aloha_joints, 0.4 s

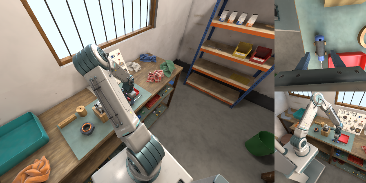R joints -5 46 -41 116 51 38 12, 459 -206 77, -1 0 -100, 99 14 -1, 60. Torso joints 589. Base. Camera -15 100 781, 53 -43 -73, -63 -77 0
[-0.095, 0.805, -0.721, 2.028, 0.885, 0.659, 0.203, 0.55, 0.589, 0.000, 0.000, 0.000]

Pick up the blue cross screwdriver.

[-0.036, 0.873, -0.635, 2.017, 0.960, 0.586, 0.147, 0.55, 0.589, 0.000, 0.000, 0.000]
